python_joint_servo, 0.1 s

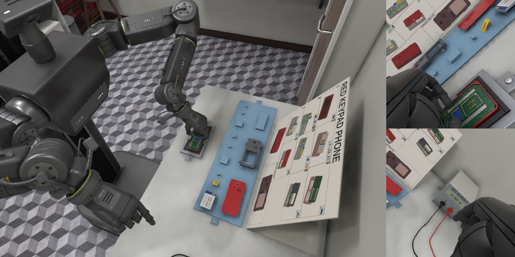R joints -13 122 26 120 95 -56 49, 474 -287 239, 0 0 -100, 100 0 0, 61, tips 13 -11 103, 13 89 104, 5 37 63, -9 34 56, -18 33 50. L joints 100 37 -116 125 46 -71 100, 468 85 23, 0 0 -100, -100 3 0, 10, tips 14 -23 91, 14 -55 92, 5 -36 62, -8 -34 55, -18 -33 50. Torso joints 611. Camera 702 -399 760, -28 55 -78, 93 37 -7
right.servo_j([-0.221, 2.131, 0.457, 2.093, 1.665, -0.983, 0.851])
right.gripper.move(0.061)
right.move_thumb(0.013, -0.011, 0.103)
right.move_index(0.013, 0.089, 0.104)
right.move_middle(0.005, 0.037, 0.063)
right.move_ring(-0.009, 0.034, 0.056)
right.move_little(-0.018, 0.033, 0.050)
left.servo_j([1.754, 0.638, -2.020, 2.190, 0.806, -1.244, 1.745])
left.gripper.move(0.010)
left.move_thumb(0.014, -0.023, 0.091)
left.move_index(0.014, -0.055, 0.092)
left.move_middle(0.005, -0.036, 0.062)
left.move_ring(-0.008, -0.034, 0.055)
left.move_little(-0.018, -0.033, 0.050)
torso.move(0.611)

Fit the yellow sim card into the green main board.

right.move_thumb(0.013, -0.010, 0.103)
right.move_index(0.012, 0.089, 0.104)
right.move_middle(0.005, 0.036, 0.063)
right.move_little(-0.017, 0.033, 0.050)
left.servo_j([1.754, 0.637, -1.999, 2.172, 0.817, -1.218, 1.744])
left.gripper.move(0.011)
left.move_thumb(0.014, -0.022, 0.091)
left.move_index(0.014, -0.057, 0.092)
